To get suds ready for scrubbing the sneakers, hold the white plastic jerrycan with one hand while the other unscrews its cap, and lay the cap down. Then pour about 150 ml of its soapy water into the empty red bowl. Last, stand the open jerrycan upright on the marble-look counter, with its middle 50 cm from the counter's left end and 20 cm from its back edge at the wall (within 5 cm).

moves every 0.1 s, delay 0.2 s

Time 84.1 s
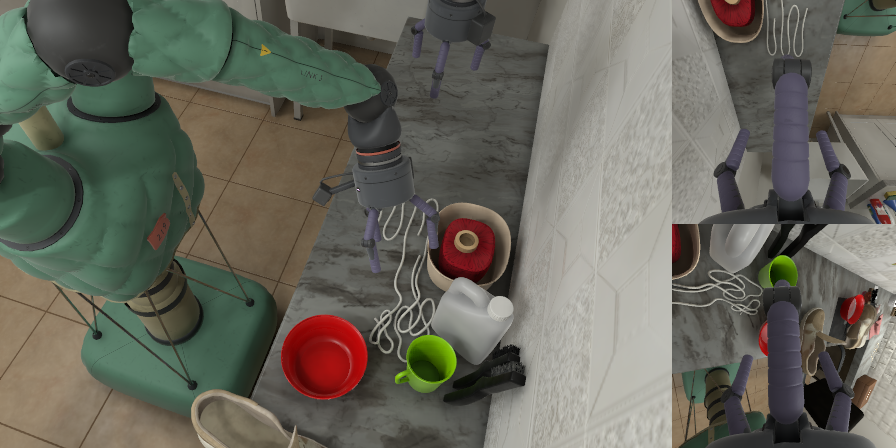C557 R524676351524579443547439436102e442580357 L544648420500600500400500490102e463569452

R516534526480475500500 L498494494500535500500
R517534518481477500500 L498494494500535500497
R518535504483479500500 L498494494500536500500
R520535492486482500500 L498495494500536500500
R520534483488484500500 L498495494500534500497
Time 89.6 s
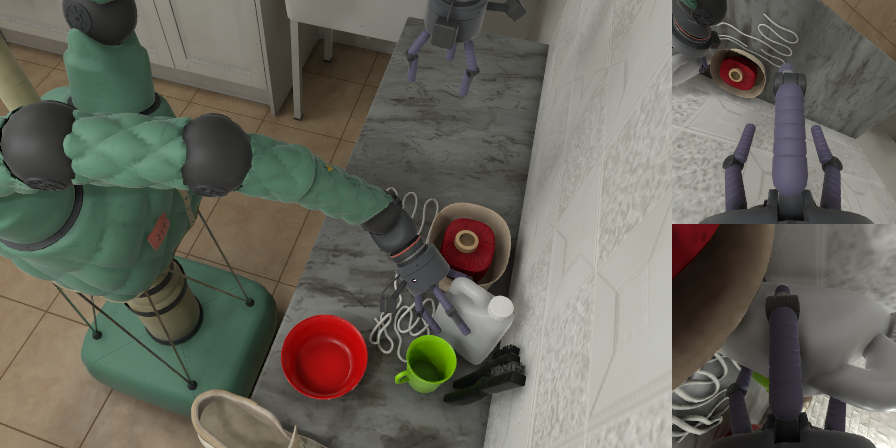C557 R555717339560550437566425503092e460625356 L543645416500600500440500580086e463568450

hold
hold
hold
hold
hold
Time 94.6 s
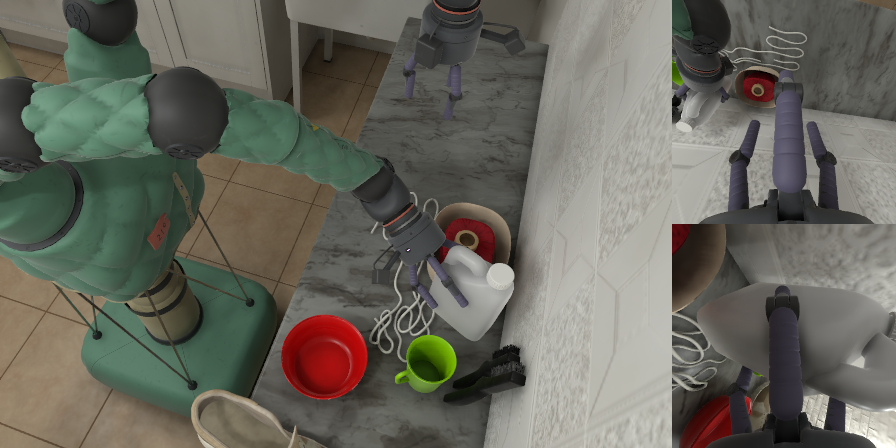C557 R548696345562550439566425505091e453603357 L539646403500600500474500596068e463568444

R449489540500484500500 L488503469500523500500
R447493541500483500500e481471506 L488504467500523500500
R448496540500483500500e483476507 L487505464500522500497
R452496537500484499500e483481507 L487506463500522500494
R462497529500487499500 L486507463500521500500
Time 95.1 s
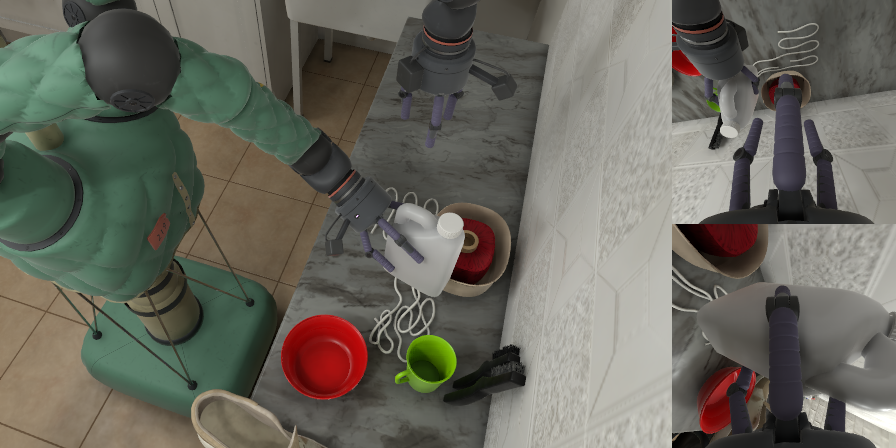C557 R528690362574550454563425519091e443588359 L535648389500600500508500600061e463569437

R472497521500491500500 L486507463500521500497
R485497511500495500500 L486507464499520500500
R493498506 L488506467499518500500
L490505474499514500500
L492502482500510500500
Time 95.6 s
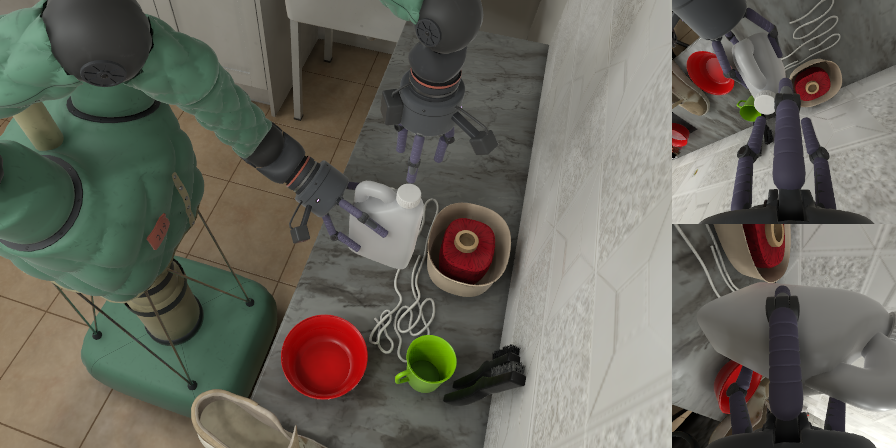C557 R517690370579550464560425527091e439583361 L530652374499600500537500593055e463572428

R499497500 L495501490
L497499496
hold
hold
hold
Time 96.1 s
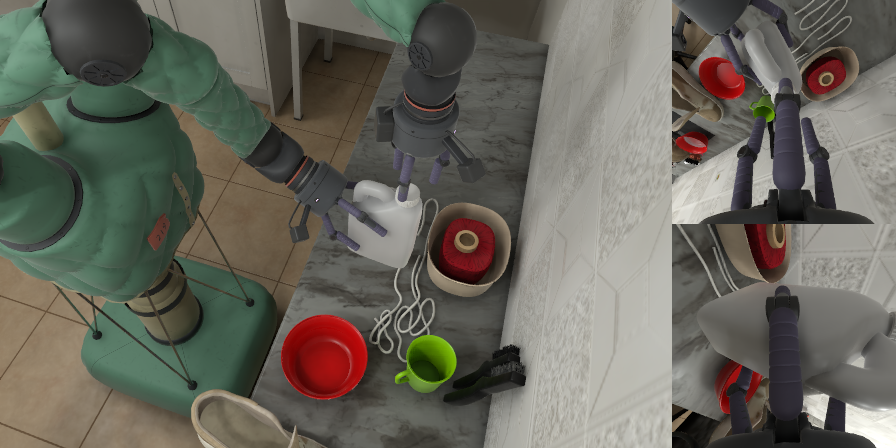C557 R517690370579550464560425527091e439583361 L528653369499600501545500589055e463573425

hold
hold
R499498501 L499498501
hold
hold
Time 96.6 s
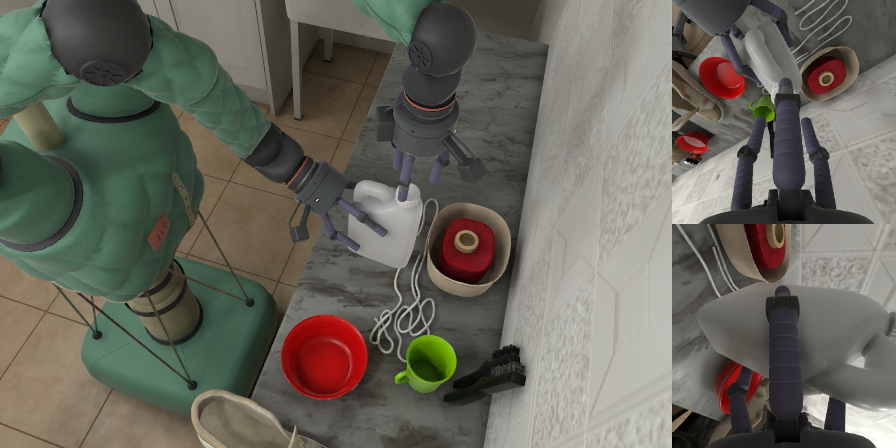C557 R517690370579550464560425527091e439583361 L528653369499600500545500589055e463573425

L498501501
L498505500
L498510500500500499500
L498513500
L498516501
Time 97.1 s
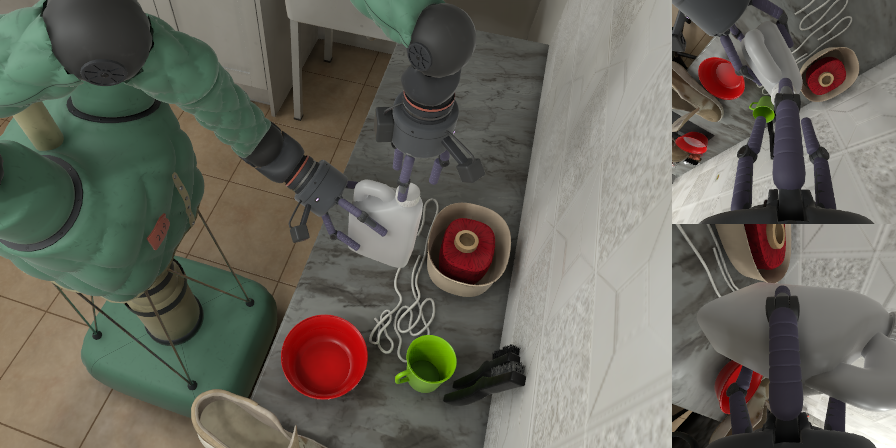C557 R517690371579550464560425527091e439583361 L528655369500600500545500589055e464573425

L498516501
L499513501499500499500
L499509501
L499505501
hold
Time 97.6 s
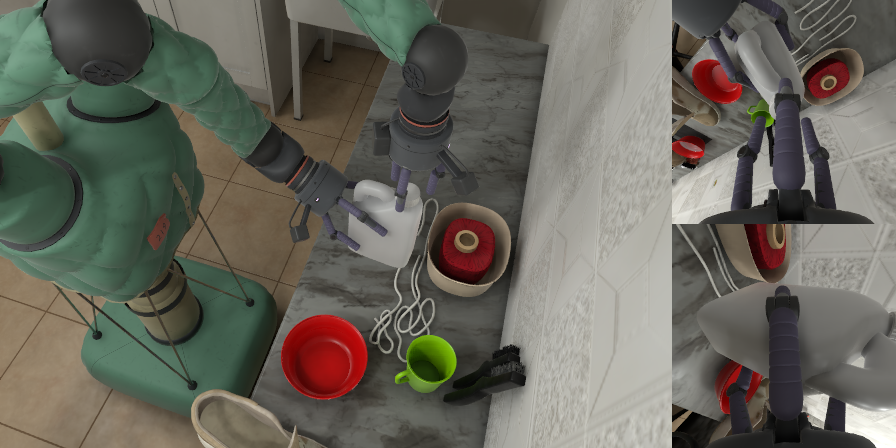C557 R517690370579550464560425527091e439583361 L528661370501600500545500589055e465574426

hold
L498498500500500500460
L498498500500500500460
L498498500500500500460
hold
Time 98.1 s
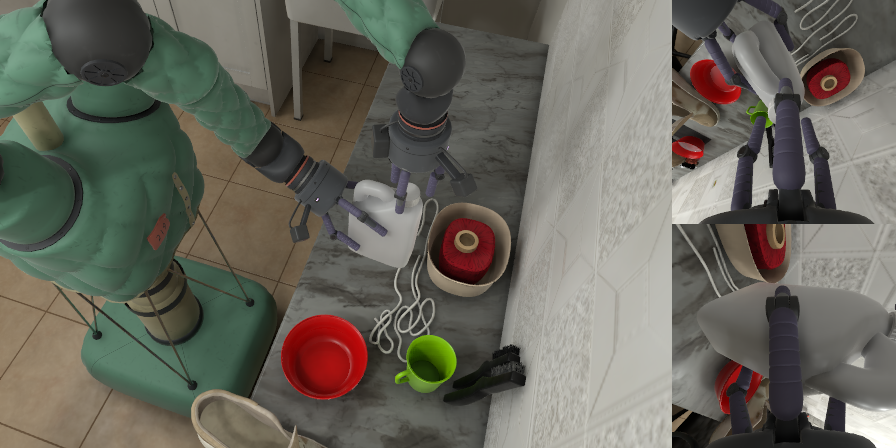C557 R517690371579550464560425527091e439583361 L528662370501600500545500589055e465574426

hold
L499498500500500500460
L499498500500500500490
L499498500500500500490
L499498500500498500490
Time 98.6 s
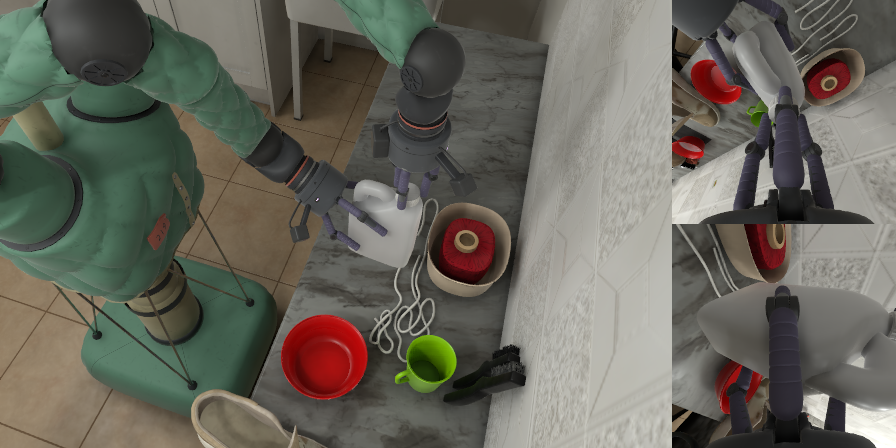C557 R517690371579550464560425527091e439583361 L528662370500600500545500589036e465574426

R499498501500502499500 L499498500500488500500
R499498502500504499500 L499498500500474500500
R499498503500508499500 L498498500500456500500
R499498503500511499500 L498498500500442500500
R499498504500512499500 L498498500500433500500
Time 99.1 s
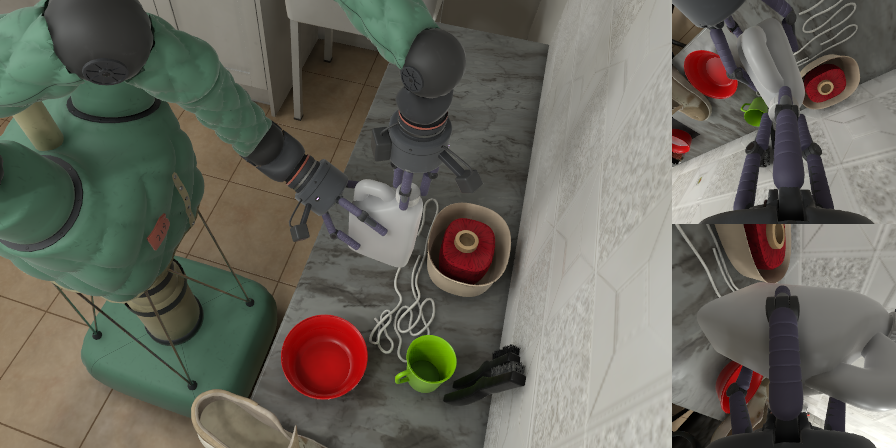C557 R517690371578550462560424526091e439584363 L528662370501600500523500597036e465574426

R499498504500511500500 L499498500500430500500
R500497504500511500500 L499498500500430500500
R500498504500511500500 L499498500500430500500
R500498504500511500500 L499498500500430499500
R499498504499510500500 L499498501501430499500
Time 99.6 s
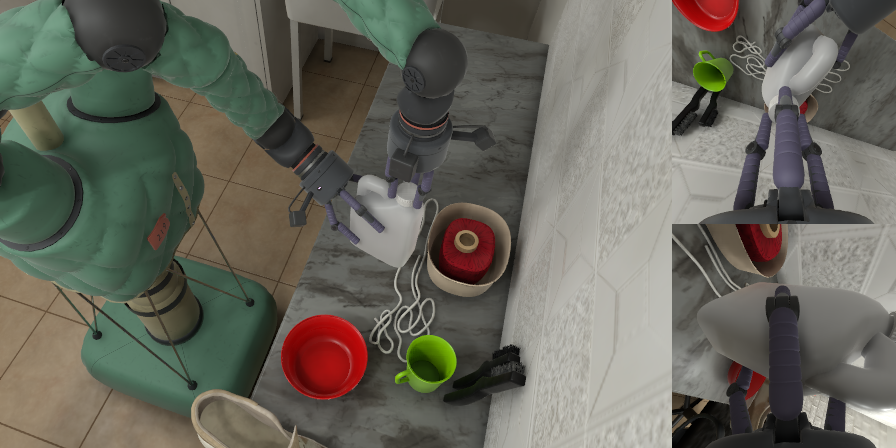C557 R518690373570549448564424514091e441586370 L528662370499600500424500564036e465575425

R500497503499510500500 L499498501501430499500
R500497503499510501500 L499498500501430499500
R500497503499511501500 L499498500501430499500
R500498504499511501500 L499498500501431499500
R500498503499511500500 L499498500501431499500
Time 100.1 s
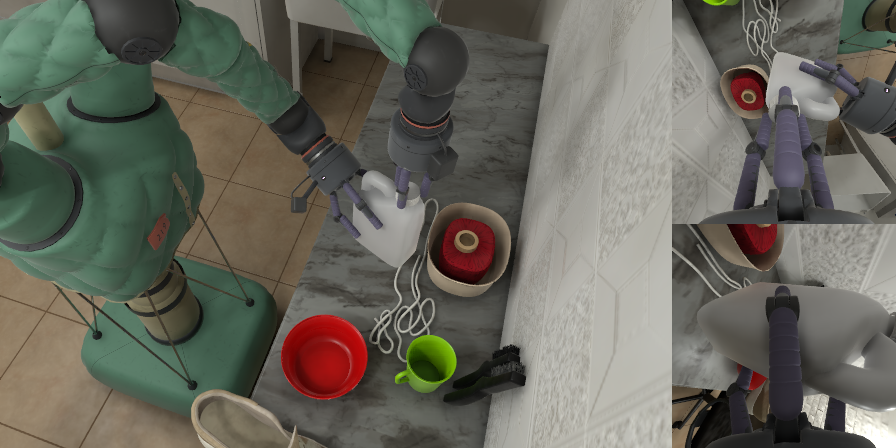C557 R518690374562550439565424505091e443589376 L528662370499600500402499478036e465575425

R501498503499511500500 L499498500502430499500
R501498503499511500500 L498498500502430499500
R500498503499511501500 L498498500502430500500
R500498503499511501500 L498498500502430500500
R501498503499511501500 L499497500502430500500
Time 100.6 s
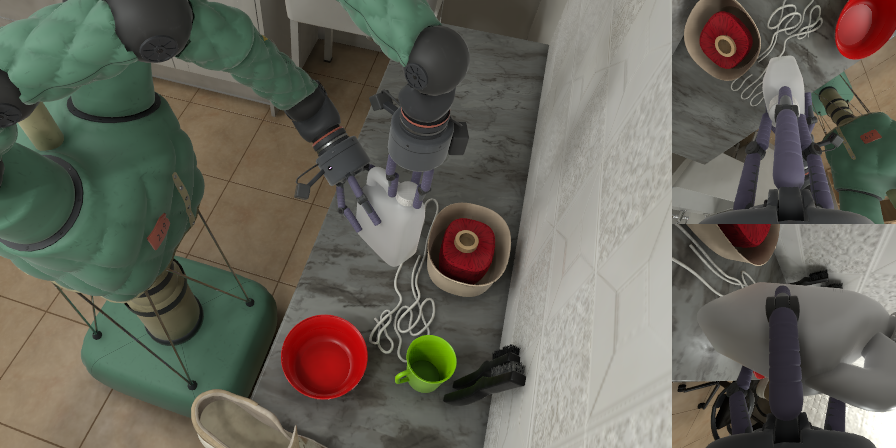C557 R519690376550550429565424493091e445593381 L528661370499600499478498403036e464576426

R502498502498511500500 L499496500502430500500
R502498502498511500500 L499496500501431500500
R501498502498510500500 L498496500501431500500
R501498503499510500500 L498495500501430500500e502499498
R501498502499510500500 L498496500502430501500
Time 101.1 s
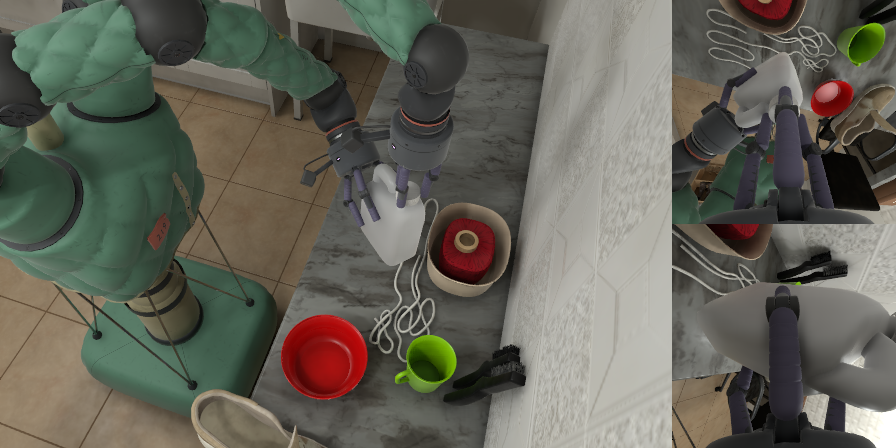C557 R520690377539550422563424484091e448598385 L528661370500600498564499423036e464576426

R502499502499511500500 L498495499502430501500
R502499502499511500500 L499495499501430501500
R502499502499510500500 L498495500501432500500
R501499502499508500500 L498495500501440500500
R500499501500507500500 L498495499501452500500
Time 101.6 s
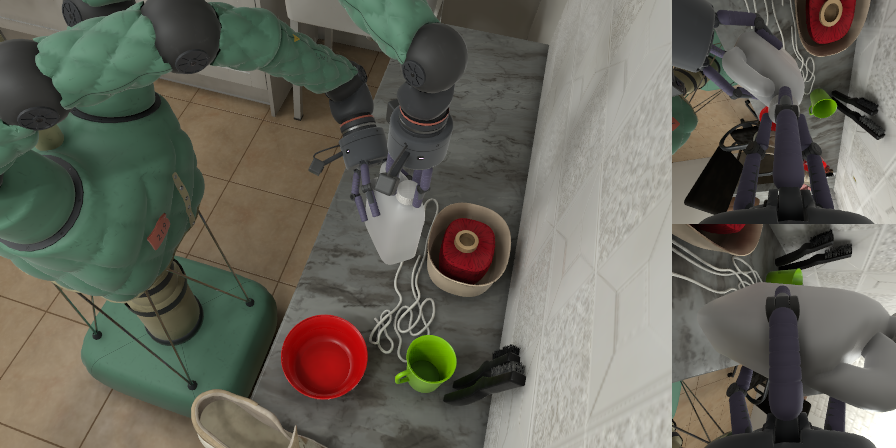C557 R521690379526549417560424474091e450604388 L528661370500600499599500514036e464575426

R500499500 L498495499500470500500
R500497500 L498499499
hold
hold
hold
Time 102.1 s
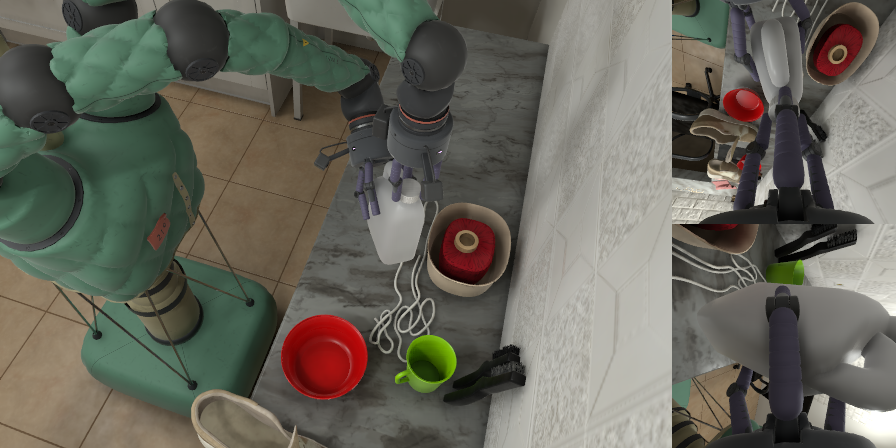C557 R522690379520550416559425470091e452607389 L528660370501600499583500555036e463575426

hold
hold
hold
R499497499
hold
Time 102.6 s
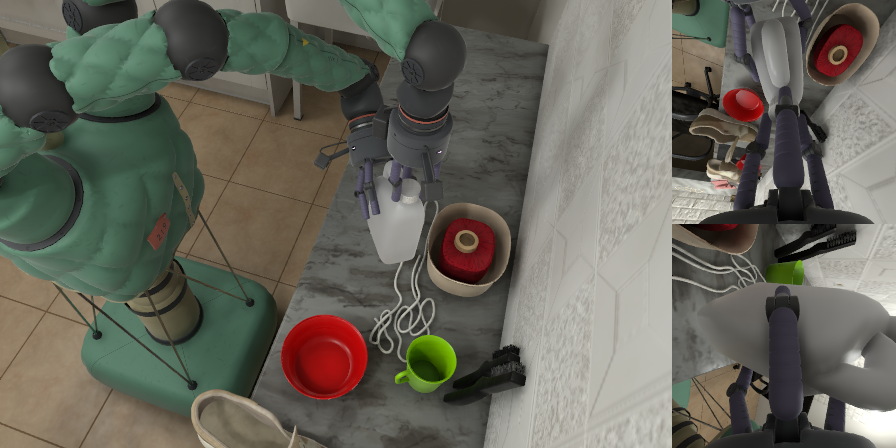C557 R522690379521550416559425470091e452607389 L528660370501600499583500555036e463575426

hold
L498495499
L500491499
L507485502501503501500
L517481507501507501500
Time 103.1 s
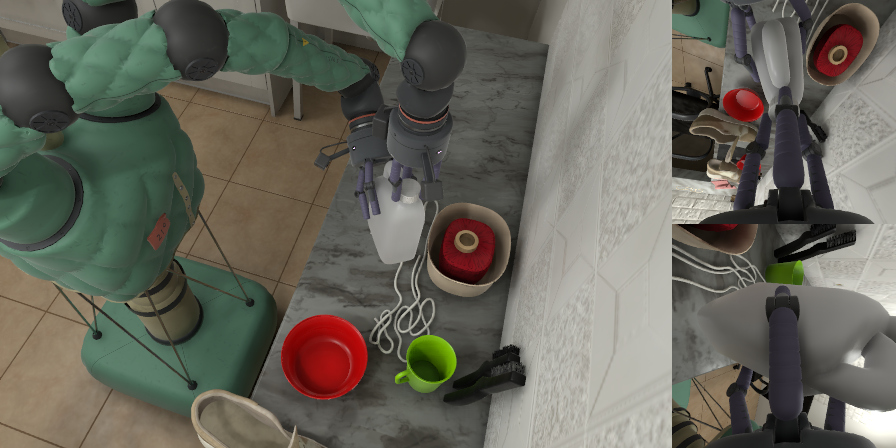C557 R522690379521550416558425470091e452607389 L528659370501600499583500555036e463574426

L531483513501513501500
L542486518501518500500
L546493522501522500500
L543499524500523499500
L534506526500524499500
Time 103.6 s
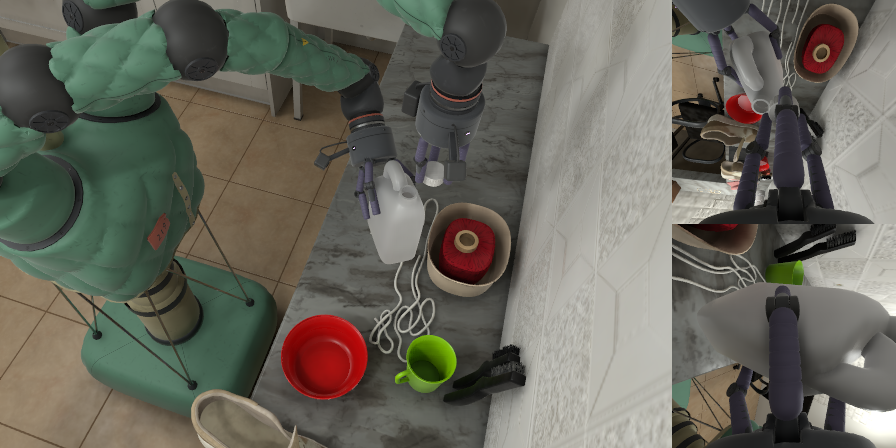C557 R522690379521550416559425470091e452607389 L541653375499600500592501538036e470581425

L524511528500524499500
L517514529500524499500
L513517529500524499500
L511518529500524499500
L511518529501524500500
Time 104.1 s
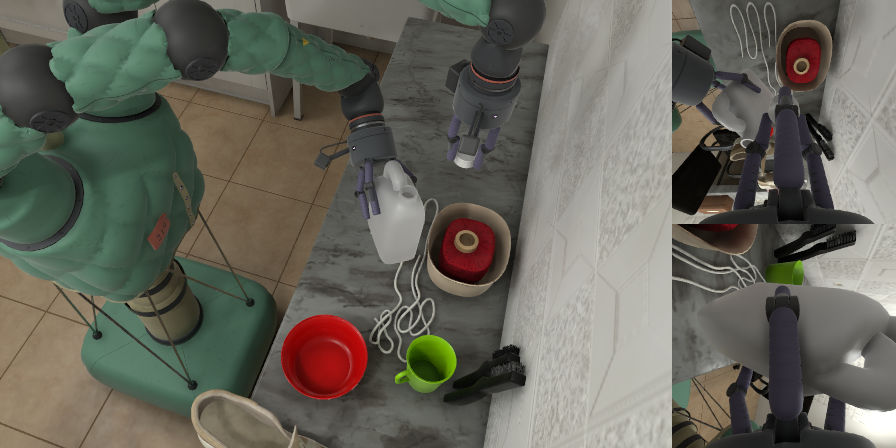C557 R522690379521550416558425470091e452607389 L553658387500600500600500504036e476587429

L511518529501524500500
R498498499 L511518529501524500500
R495498496502501500500 L511518529500524499500
R491499493504501500500 L510518529500524499500
R483500487509502501500 L511518530500524499500
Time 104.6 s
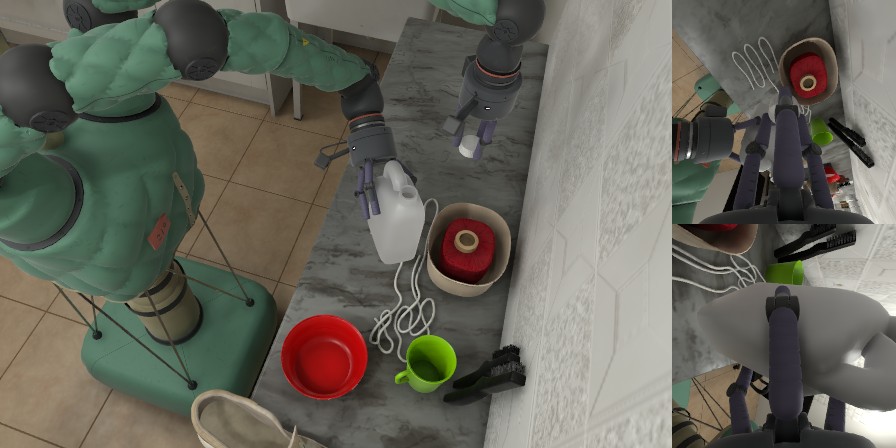C557 R521690378520550416559425469091e452607389 L559668401500600500594500465036e479590435

R476502482513502502500 L511518529500524500500
R470503477516503503500 L511518529500523500500
R466503475518504503500 L511518529500523500500
R465503474519504503500 L510519529501524499500
R465504474520504503500 L510521528501524499500
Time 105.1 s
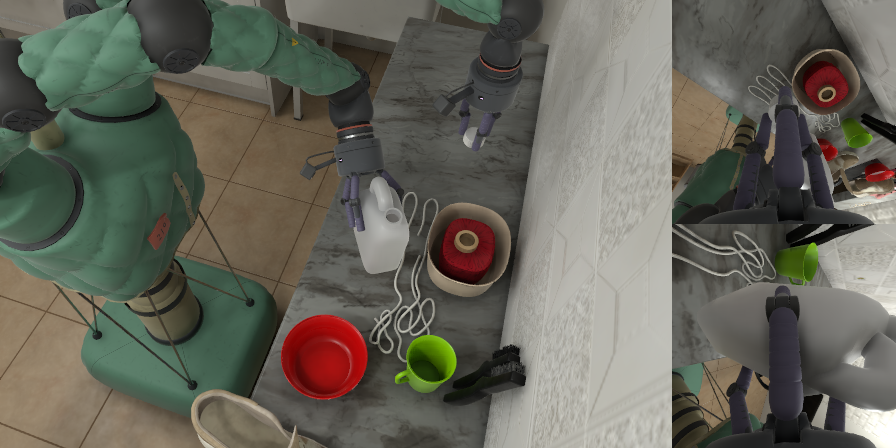C557 R511692370516567428560435453091e448594378 L564676414500600500576500435036e482595441

R467504474520504503500 L509528524500524499500
R469505475520504503500 L507538519500523500500
R471506475520504503500 L503551512500523500500
R473507476519503503500 L502559507500523500500
R474507476519503503500 L500564505500523499500
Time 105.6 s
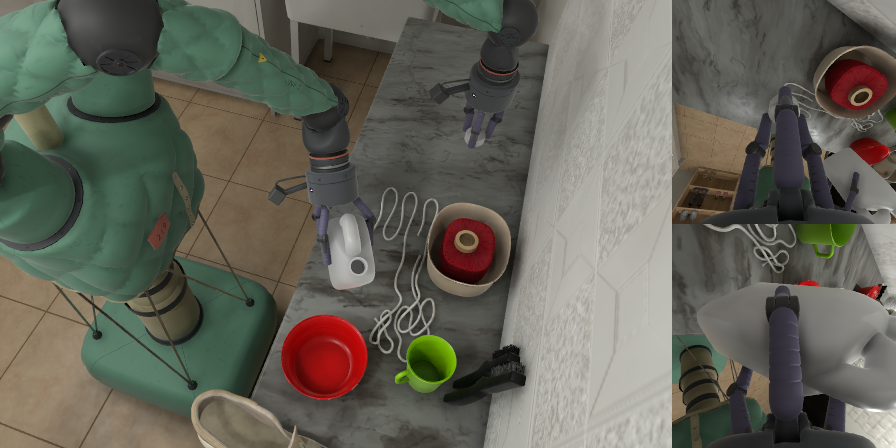C557 R499695361510585447559453435091e440581360 L568689422500600500552500415036e486604444

R475507477519503503500 L499566504500523499500
R478506480520503503500 L499564504500522499500
R482506484520502503500 L499560503500520499500
R487505489519502502500 L500550502500515499500
R492505494517501502500 L499539501500511499500
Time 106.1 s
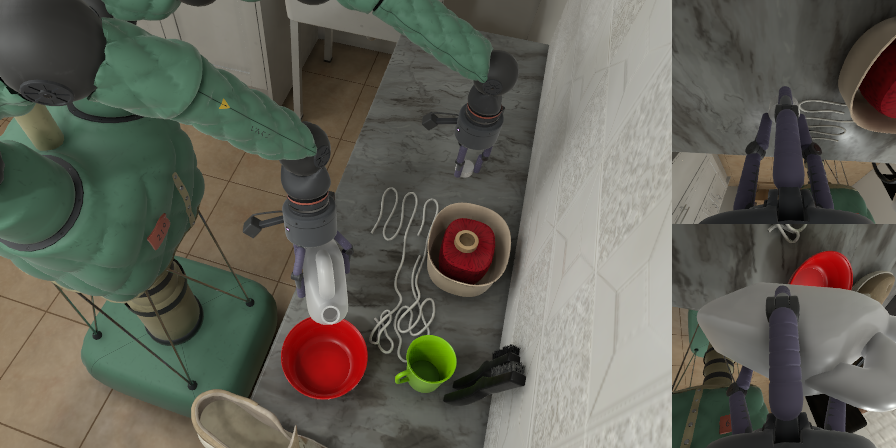C557 R489699351503597477558479421091e433575343 L568720424500600500519500402036e490620444

R496503497513501501500 L499527501
R498501499509500501500 L499518500
R499499500505500500500 L498512500
R499499500 L499507500500500500519
L498503500
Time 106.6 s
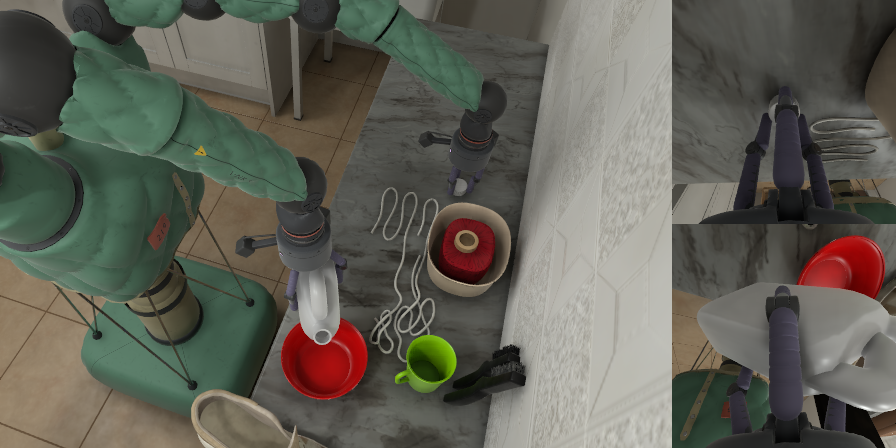C557 R488701350501600492558493419091e431575336 L568730425500600500512500401036e491630443

hold
hold
hold
hold
hold
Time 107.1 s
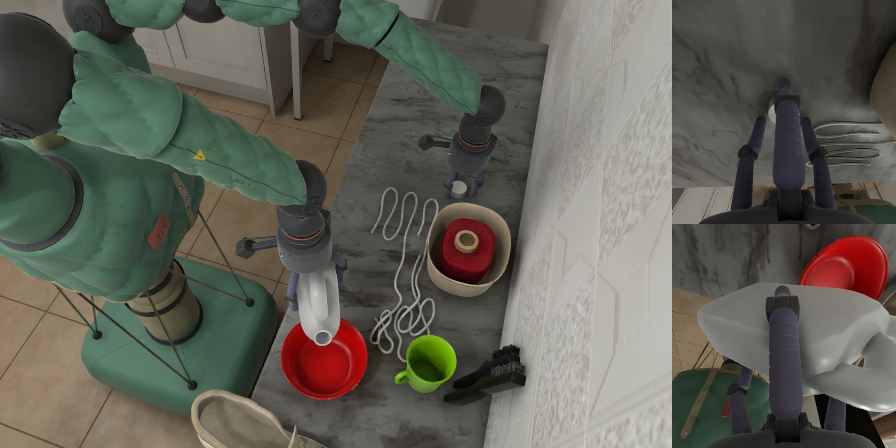C557 R488701350501600493558493419091e431575335 L568732425500600500512500401055e491631443

hold
hold
hold
R498498501 L499497500
hold
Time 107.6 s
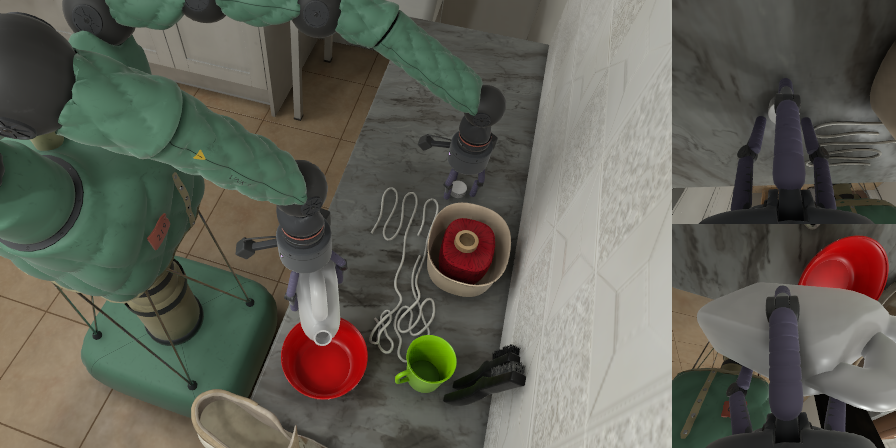C557 R488701350501600492558493419091e431575335 L568732425500600500512500401055e491631443

hold
hold
R499498501502500500500 L498493500
R500498503505500500500 L498487501
R500498502508500501500 L498476501
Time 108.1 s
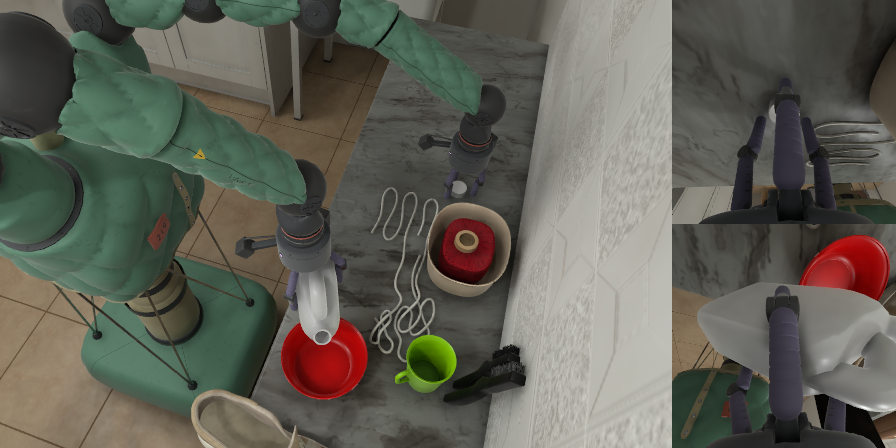C557 R488701351501600493558494419091e431575336 L568731425500600500512500401055e491631443

R499498501510500501500 L498467501501500500500
R499498498511500501500 L497458502501501500500
R499497498511500501500 L496451504501502500500
R499497498511500501500 L495445508500503500500
R500496498510500500500 L494441511500505500500
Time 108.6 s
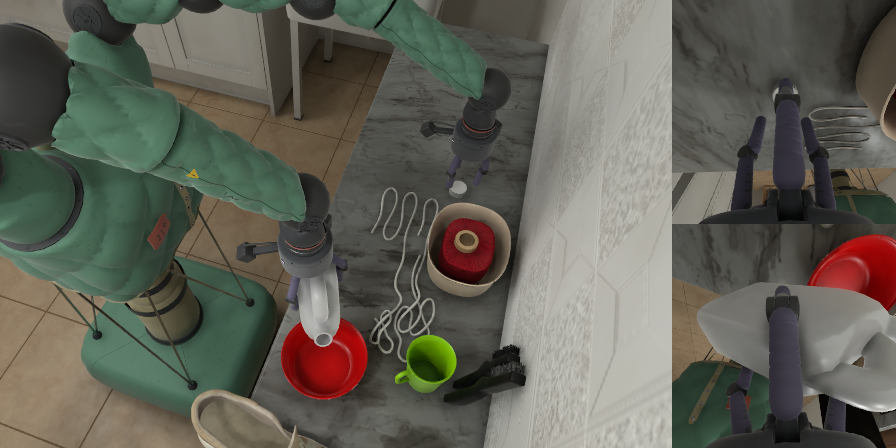C557 R488702351499600507558506419091e431576331 L568718426500600500511500401055e490620445

R499497497509500500500 L493438514500506500500
R499497497509500500500 L493437516500507500500
R499497497508500501500 L492436517500507501500
R500497498508500501500 L492436517500507501500
R500497498506500500500 L492436517500507501500
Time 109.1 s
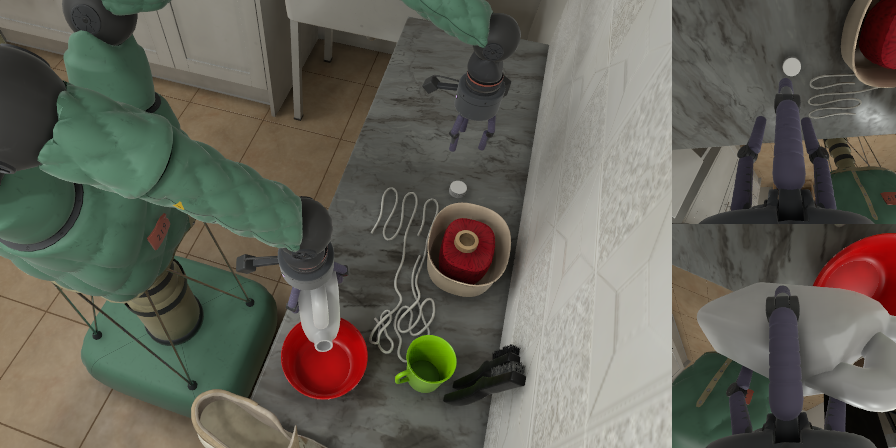C557 R488701350498598521558519421091e430577326 L565690432501600500501500400055e485601450

R499497498506500500500 L492435517500507500500
R499496498505500500500 L492435517500507500500
R499497498504501500500 L491436517500507500500
L492441516500506501500
R499498499501500500500 L493447514500506501500
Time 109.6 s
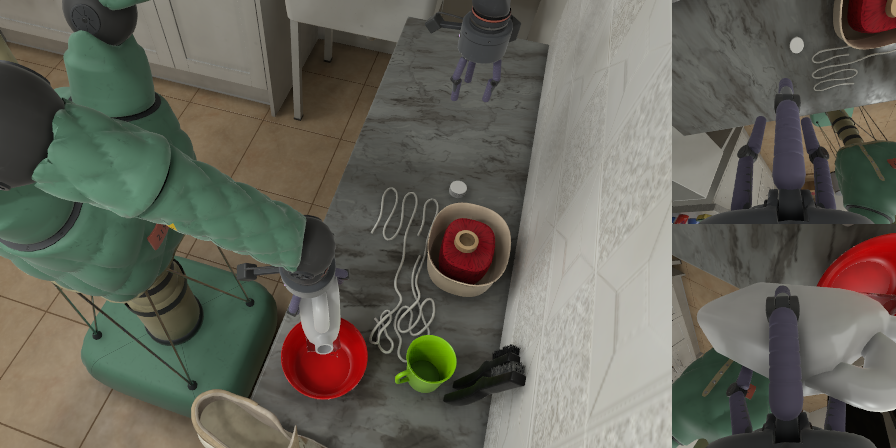C557 R488701349497596529557525422091e430578324 L562664439501600500491500400055e477587455

L495457511
L495469508501503500500
L496482504
L497492502500501500500
L498497500
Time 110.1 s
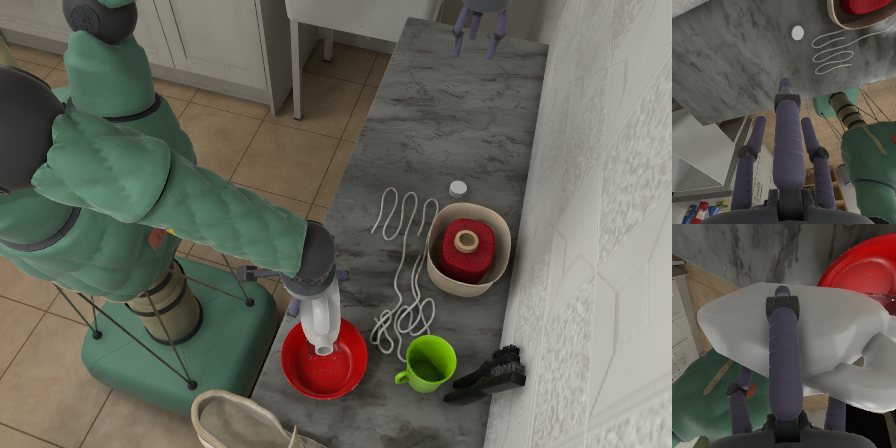C557 R488701349497595530558526422091e430579323 L561650443501600500486501401055e474581457

R499497500
hold
hold
hold
R499498499501500500500
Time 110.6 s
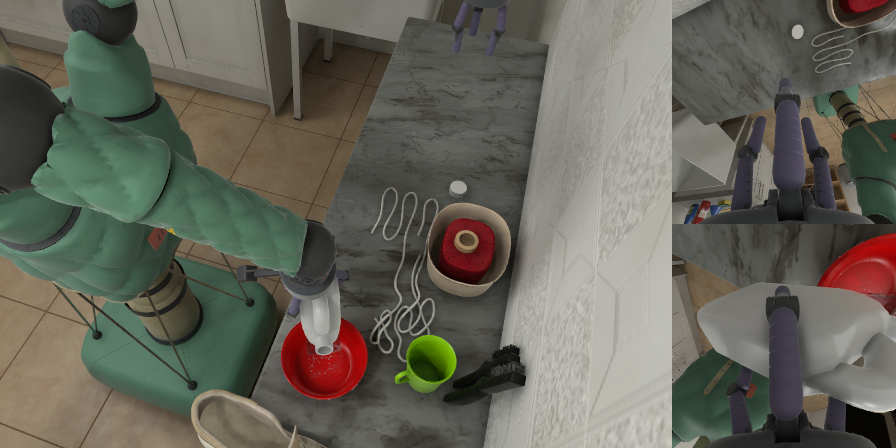C557 R488701349497595529558526423091e430579323 L561649443500600500486500401055e474581457

R499498499502500500500
R499498499503500500500
R499497499
R499497498502500500500
hold
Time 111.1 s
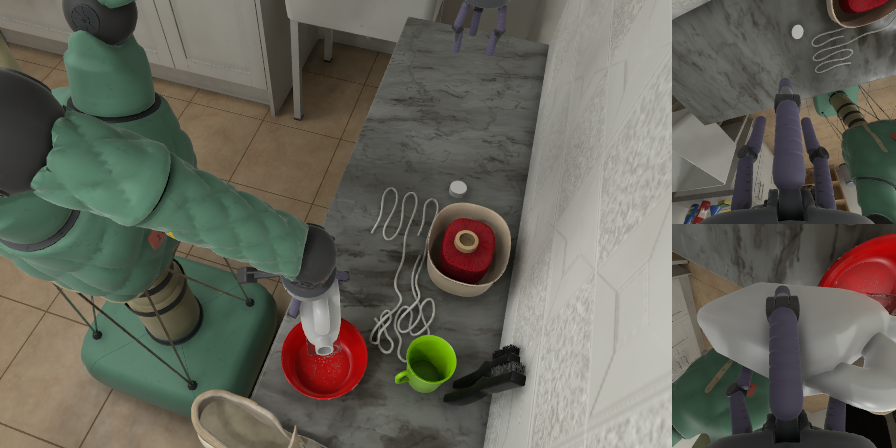C557 R488701349496595532558528423091e430579322 L561649443500600500486500401055e474581457

hold
hold
hold
R499498500501500500500
R499498499502500500500
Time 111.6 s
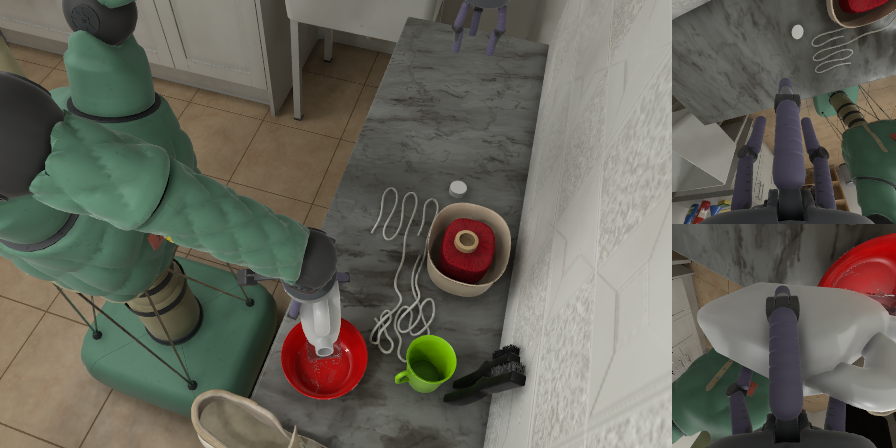C557 R489700349496594533558529424091e430579322 L561649443500600500486500401055e474581457

R499498498503500500500
R499497498503500500500
hold
R498497499502500500500
hold
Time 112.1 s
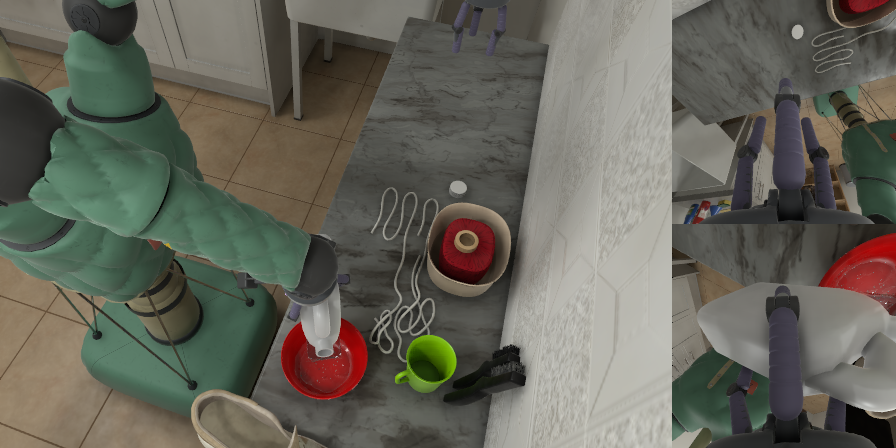C557 R489700348496593536557532425091e430580321 L561649443500600500486500401055e474581457

hold
hold
hold
hold
hold
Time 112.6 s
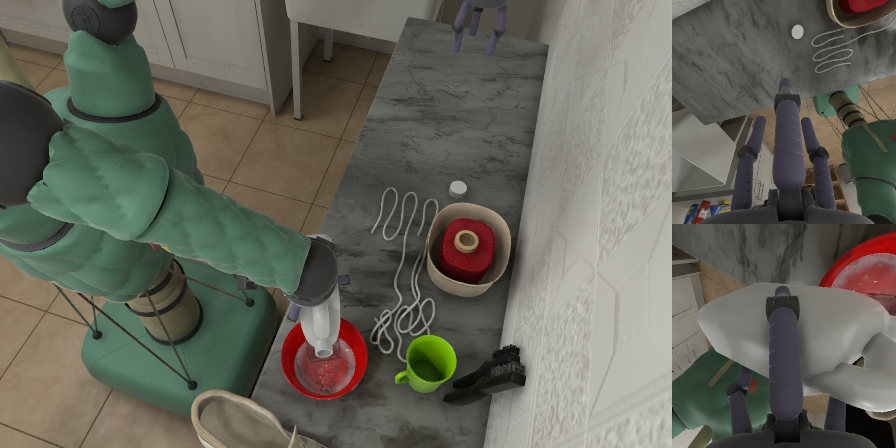C557 R488700348496593537557533425091e430580320 L561649443500600500486500401055e474581457

R499498499501500500500
R499498499502500500500
hold
R499498499
R499498499501500500500
